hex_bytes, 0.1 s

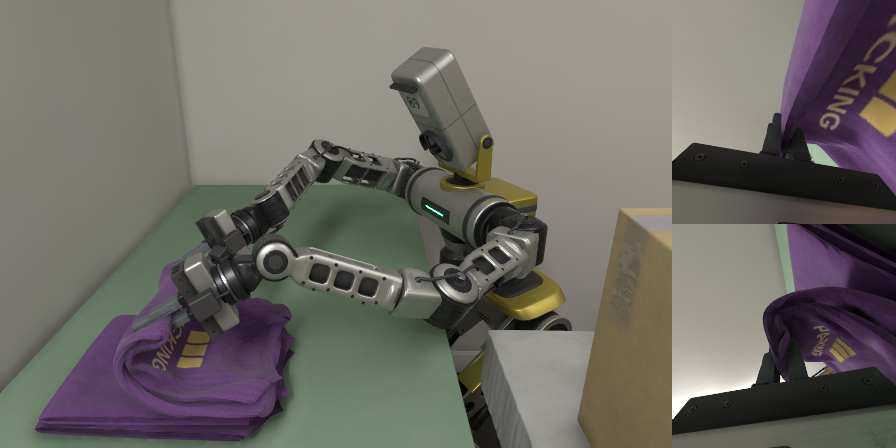R -275 420 813, -68 29 -67, 41 91 -2, 11. L -280 419 637, -88 40 -28, 42 91 -2, 9. Base. Camera 1371, -1 38 92, 100 2 0

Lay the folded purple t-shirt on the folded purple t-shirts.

82781F82D81B7F87DFF1980E81883982A7FE7ECF4D800800800
